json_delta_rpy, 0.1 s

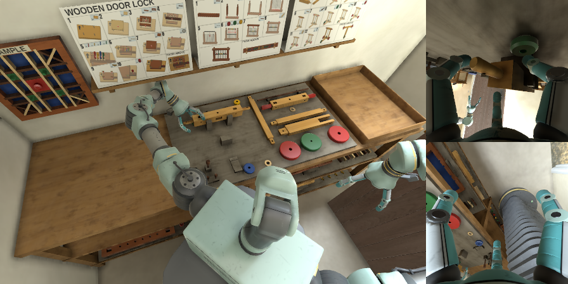R 474 -232 1045, 1 0 -100, -100 0 -1, 142, tips 0 -81 147, 70 40 146, -70 41 147. L 421 540 888, 19 -67 -72, 61 65 -44, 99, tips 0 58 147, 50 -29 147, -50 -29 147. Base. Camera -109 25 1780, 45 33 -83, 61 -79 2

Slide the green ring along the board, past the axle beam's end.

{"left": {"position": {"x": -0.3, "y": -1.8, "z": -1.6}}}
